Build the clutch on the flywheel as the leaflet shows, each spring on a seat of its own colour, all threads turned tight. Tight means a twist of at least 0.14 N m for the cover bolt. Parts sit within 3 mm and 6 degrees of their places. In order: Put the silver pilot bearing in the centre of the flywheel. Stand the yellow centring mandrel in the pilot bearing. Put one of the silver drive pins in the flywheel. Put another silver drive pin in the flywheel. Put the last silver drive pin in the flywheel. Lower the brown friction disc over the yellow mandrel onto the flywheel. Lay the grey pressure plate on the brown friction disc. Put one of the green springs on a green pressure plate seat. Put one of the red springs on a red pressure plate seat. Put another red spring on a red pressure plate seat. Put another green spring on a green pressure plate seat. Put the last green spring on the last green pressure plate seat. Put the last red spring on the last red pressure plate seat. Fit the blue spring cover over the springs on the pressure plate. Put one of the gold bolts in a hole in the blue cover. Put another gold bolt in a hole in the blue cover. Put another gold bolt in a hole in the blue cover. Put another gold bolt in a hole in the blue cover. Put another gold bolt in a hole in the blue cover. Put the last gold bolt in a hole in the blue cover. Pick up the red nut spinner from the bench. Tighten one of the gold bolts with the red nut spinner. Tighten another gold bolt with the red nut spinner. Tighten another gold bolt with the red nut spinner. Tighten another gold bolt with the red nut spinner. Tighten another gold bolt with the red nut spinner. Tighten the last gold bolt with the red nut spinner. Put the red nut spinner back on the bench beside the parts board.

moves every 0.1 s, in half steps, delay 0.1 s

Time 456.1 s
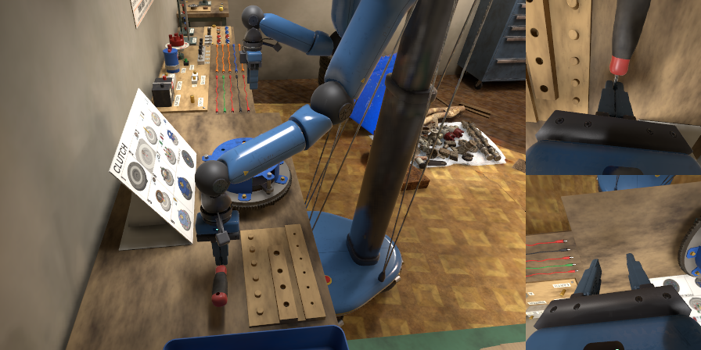C538 R490637558499600497517497401046e568599563 L476673385503599490400502490006e538589433

L497538492508496504500
L501524502
L501506502500500500500
hold
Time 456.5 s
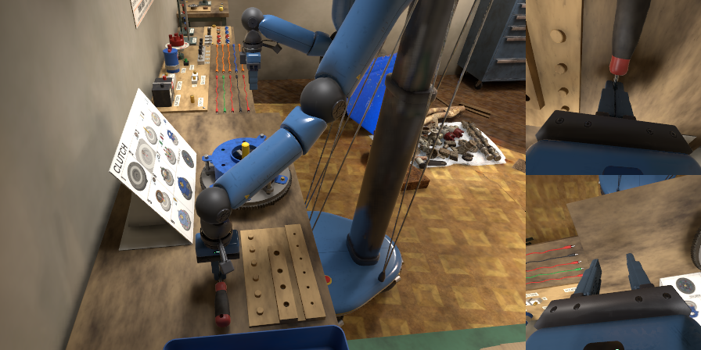C538 R491638561500600500511500401046e568599563 L476680382499600500401499485006e532584425

hold
L500500500
L500504500
L500508500
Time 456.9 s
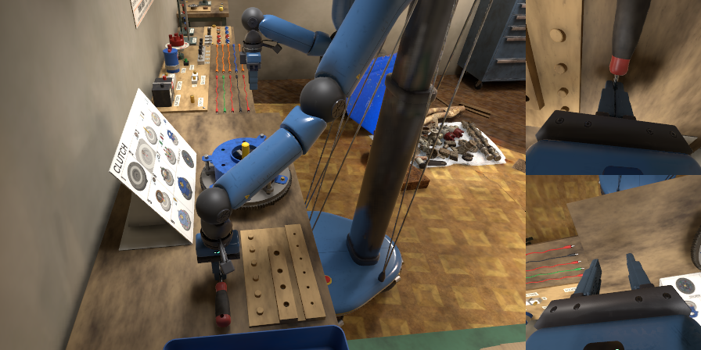C538 R491638561500600500511500401046e568599563 L476680382499600500401499485006e532583425

L503508501
L503508501
hold
hold
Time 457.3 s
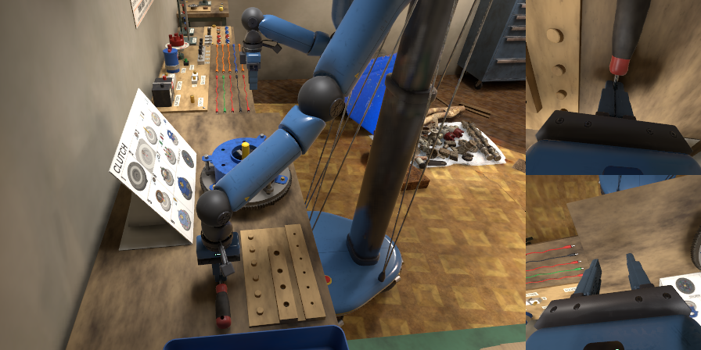C538 R491638561500600500511500401046e568599563 L476682382499600500401499485006e531582424

L500504500499500498500
hold
hold
L500500500500500500500
